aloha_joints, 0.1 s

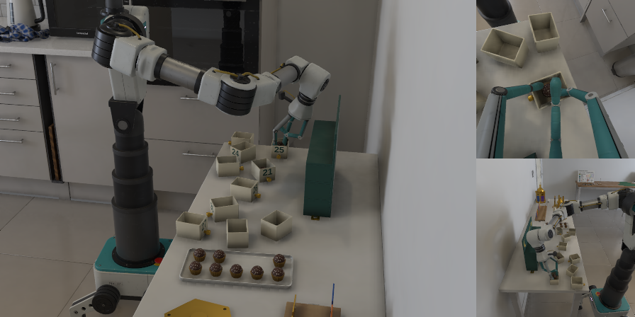R joints 76 19 -85 86 98 -82 30, 529 71 35, -32 27 -91, 80 59 -10, 42, tips 0 -36 199, 3 2 198, 37 -21 137. Torso joints 355. Base. Camera 552 -1852 879, -9 90 -42, 100 10 0
[1.327, 0.323, -1.478, 1.501, 1.711, -1.436, 0.517, 0.24, 0.000, -0.036, 0.199, 0.003, 0.002, 0.198, 0.037, -0.021, 0.137, 0.355, 0.000, 0.000, 0.000]

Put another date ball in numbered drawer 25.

[1.323, 0.323, -1.480, 1.500, 1.706, -1.433, 0.516, 0.23, 0.000, -0.029, 0.198, 0.001, -0.008, 0.195, 0.037, -0.021, 0.137, 0.355, 0.000, 0.000, 0.000]
